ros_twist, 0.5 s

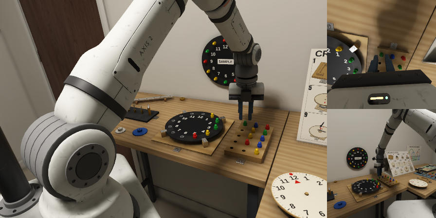R 628 208 57, 0 0 -100, 72 -70 0, 20. Base. Camera 84 -344 475, 35 83 -43, 89 -44 -13

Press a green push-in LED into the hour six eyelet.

twist: {linear: {x: 0.001, y: 0.000, z: -0.028}, angular: {x: 0.00, y: 0.00, z: 0.00}}
gripper: {position: 0.000}
cmd_vel: {linear: {x: 0.000, y: 0.000}, angular: {z: 0.000}}
